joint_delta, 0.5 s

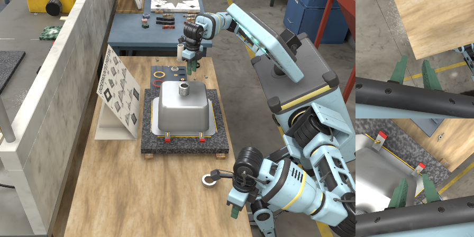R joints 150 64 -104 113 -74 95 87, 457 -326 193, -2 1 -100, -63 -78 0, 31. L joints 147 92 -94 116 98 -108 -6, 371 486 190, 0 0 -100, -53 -85 0, 31. Torso joints 320. Base. Camera 608 1119 1076, -5 -77 -63, -100 4 3

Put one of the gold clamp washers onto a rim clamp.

R413622455424381430722500 B500500500
